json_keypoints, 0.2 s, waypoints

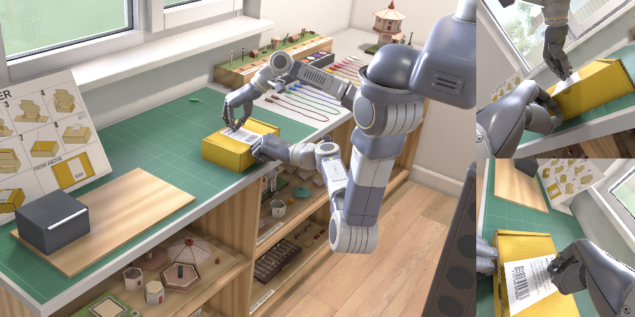R 624 -41 840, 6 6 -100, 62 78 8, 0, tips 13 42 121, 23 51 126, 2 51 125, -13 51 122, -28 53 110. L 513 -9 793, 65 2 -76, -75 -16 -64, 0, tips 15 -39 124, 17 -52 123, 6 -43 73, -10 -40 65, -21 -39 58. Base. Camera -250 1116 1572, 51 -70 -50, -78 -62 6
{"right": {"points": [617.3, -47.6, 959.3, 617.8, -48.7, 838.9, 630.2, -33.1, 840.4], "thumb": [12.8, 42.4, 120.6], "index": [23.4, 50.8, 125.6], "middle": [2.4, 50.9, 125.3], "ring": [-12.6, 51.2, 122.0], "little": [-27.6, 53.0, 109.6]}, "left": {"points": [435.3, -12.0, 884.2, 505.8, -10.7, 786.6, 520.8, -7.5, 799.5], "thumb": [15.4, -39.1, 123.5], "index": [16.9, -51.7, 123.4], "middle": [6.1, -43.4, 72.5], "ring": [-10.2, -40.0, 64.6], "little": [-21.3, -39.1, 58.2]}, "base": [0.0, 0.0, 0.000]}

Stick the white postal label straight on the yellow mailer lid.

{"right": {"points": [599.5, -48.8, 954.6, 598.5, -50.4, 834.2, 611.3, -34.3, 835.6], "thumb": [16.8, 73.0, 103.9], "index": [20.5, 32.9, 116.5], "middle": [3.4, 42.3, 120.7], "ring": [-12.6, 51.1, 122.1], "little": [-27.7, 52.9, 109.6]}, "left": {"points": [436.2, -11.9, 883.6, 506.5, -10.5, 785.9, 521.4, -7.3, 798.7], "thumb": [15.4, -42.4, 122.4], "index": [16.8, -52.2, 123.3], "middle": [6.1, -43.4, 69.6], "ring": [-10.2, -40.0, 61.7], "little": [-20.3, -39.6, 55.3]}, "base": [-0.1, 0.0, 0.000]}
